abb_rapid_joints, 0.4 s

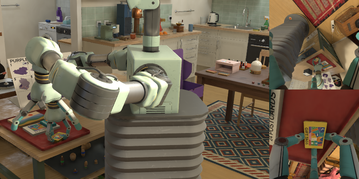R joints 79 42 -99 116 -133 94 104, 422 -181 908, -1 0 -100, -56 83 0, 53, tips 0 -37 146, 32 21 146, -25 14 144. L joints 113 62 -92 124 -99 107 60, 378 243 1169, 0 -21 -98, 86 49 -10, 142, tips 0 109 127, 95 -55 129, -95 -55 129. Torso joints 445. Base. Camera 216 1235 1587, -10 -95 -30, -99 10 3
T_ROB_R: MoveAbsJ [78.8,41.8,-99.4,115.7,-133.2,94.0,104.1], vmax, fine, tool0;
T_ROB_R: g_MoveTo 52.8;
T_ROB_R: Set_thumb [0.0,-36.5,145.9];
T_ROB_R: Set_index [31.7,21.0,145.8];
T_ROB_R: Set_middle [-24.8,14.2,144.0];
T_ROB_L: MoveAbsJ [113.0,61.6,-91.8,123.6,-99.5,106.9,59.8], vmax, fine, tool0;
T_ROB_L: g_MoveTo 142.1;
T_ROB_L: Set_thumb [0.0,108.8,127.1];
T_ROB_L: Set_index [94.6,-54.6,129.3];
T_ROB_L: Set_middle [-95.4,-55.2,128.6];
Set_torso [445.0];
Set_base [0.0,0.0,0.0];

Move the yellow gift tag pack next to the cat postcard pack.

T_ROB_R: MoveAbsJ [80.6,42.2,-98.8,116.7,-132.0,95.4,103.7], vmax, fine, tool0;
T_ROB_R: g_MoveTo 36.5;
T_ROB_R: Set_thumb [0.0,-15.5,138.9];
T_ROB_R: Set_index [8.2,0.9,135.6];
T_ROB_R: Set_middle [-8.0,4.5,136.4];
T_ROB_L: MoveAbsJ [113.0,61.6,-91.8,123.6,-99.4,106.9,59.9], vmax, fine, tool0;
T_ROB_L: Set_thumb [0.0,108.7,126.8];
T_ROB_L: Set_index [95.2,-55.0,128.6];
T_ROB_L: Set_middle [-95.0,-55.3,128.5];
Set_base [0.2,0.2,0.0];
